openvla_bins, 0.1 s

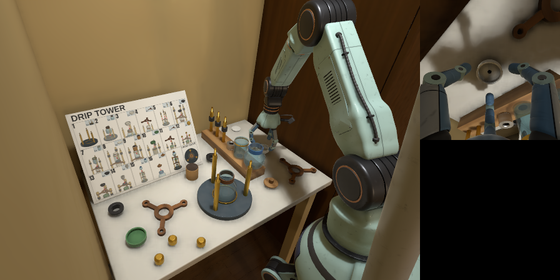R 234 8 1078, -4 82 56, -59 44 -68, 76, tips 0 -46 147, 40 23 147, -40 23 147. Base. Camera 659, 4 -82 -56

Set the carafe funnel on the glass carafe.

127 134 132 128 128 128 126 128 132 128 124 125 128 132 127 128 128 128 128
